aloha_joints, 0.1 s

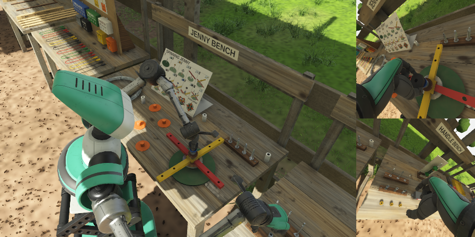R joints 112 76 -73 87 87 -81 6, 556 -442 283, 0 0 -100, 100 9 0, 42, tips 15 7 125, 15 86 125, 6 43 74, -10 41 65, -21 39 59. L joints 137 11 -113 101 103 -103 147, 458 41 170, 0 1 -100, -35 -94 -1, 25, tips 14 -19 124, 14 -72 125, 6 -45 63, -10 -43 56, -22 -41 51. Torso joints 185. Base. Camera 199 -746 1081, 17 72 -67, 97 -22 0
[2.388, 0.187, -1.977, 1.757, 1.799, -1.793, 2.571, 0.26, 0.014, -0.019, 0.124, 0.014, -0.072, 0.125, 0.006, -0.045, 0.063, -0.010, -0.043, 0.056, -0.022, -0.041, 0.051, 1.960, 1.322, -1.269, 1.520, 1.520, -1.411, 0.103, 0.44, 0.015, 0.007, 0.125, 0.015, 0.086, 0.125, 0.006, 0.043, 0.074, -0.010, 0.041, 0.065, -0.021, 0.039, 0.059, 0.185, 0.000, 0.000, 0.000]

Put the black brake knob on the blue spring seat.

[2.380, 0.187, -1.982, 1.764, 1.793, -1.785, 2.580, 0.10, 0.016, -0.040, 0.119, 0.018, -0.051, 0.120, 0.006, -0.045, 0.063, -0.010, -0.042, 0.056, -0.022, -0.041, 0.051, 1.960, 1.322, -1.269, 1.520, 1.520, -1.412, 0.104, 0.43, 0.015, 0.007, 0.125, 0.015, 0.086, 0.125, 0.006, 0.043, 0.074, -0.010, 0.041, 0.065, -0.021, 0.039, 0.059, 0.185, 0.000, 0.000, 0.000]
